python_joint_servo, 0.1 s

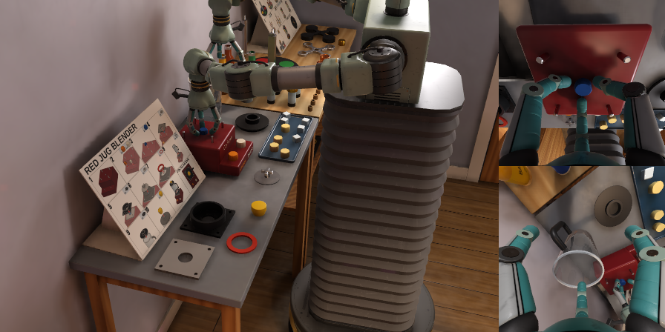R joints 95 34 -100 71 -115 101 70, 605 -260 230, 0 0 -100, -42 91 0, 138, tips 0 -77 147, 67 39 147, -67 39 147. L joints 80 5 -94 56 -125 98 -42, 595 24 116, -2 1 -100, 44 -90 -2, 39, tips 0 28 146, 24 -14 146, -24 -14 147. Torso joints 465. Base. Camera 57 1598 1084, 19 -81 -56, -97 -23 0
right.servo_j([1.663, 0.600, -1.753, 1.244, -2.006, 1.769, 1.217])
right.gripper.move(0.138)
right.move_thumb(0.000, -0.077, 0.147)
right.move_index(0.067, 0.039, 0.147)
right.move_middle(-0.067, 0.039, 0.147)
left.servo_j([1.398, 0.085, -1.643, 0.972, -2.183, 1.711, -0.741])
left.gripper.move(0.039)
left.move_thumb(0.000, 0.028, 0.146)
left.move_index(0.024, -0.014, 0.146)
left.move_middle(-0.024, -0.014, 0.147)
torso.move(0.465)
base.move(0.000, 0.000, 0.000)

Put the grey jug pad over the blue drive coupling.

left.servo_j([1.434, 0.110, -1.641, 1.019, -2.174, 1.743, -0.737])
left.gripper.move(0.040)
left.move_index(0.023, -0.014, 0.146)
left.move_middle(-0.024, -0.014, 0.146)
